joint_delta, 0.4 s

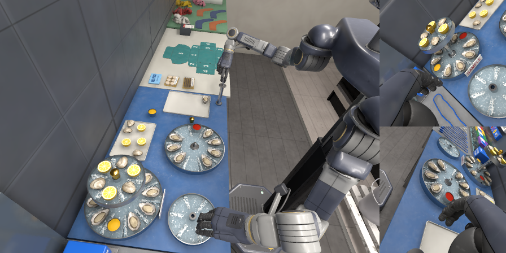R joints 86 64 -69 62 94 -104 -101, 360 -496 235, 0 1 -100, 22 98 1, 61, tips 15 9 124, 23 85 125, 6 85 125, -10 40 66, -22 39 59. L joints 66 31 -22 109 48 -110 -36, 394 388 305, 0 0 -100, -94 34 0, 96, tips 15 12 123, 21 -106 124, 4 -106 125, -13 -107 122, -28 -104 102. Torso joints 725. Base. Camera 505 579 910, 2 -68 -73, -99 -10 6

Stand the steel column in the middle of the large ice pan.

R489514506436494504465501t500500500i500500500m500500500r500500500l500500500 B500500500
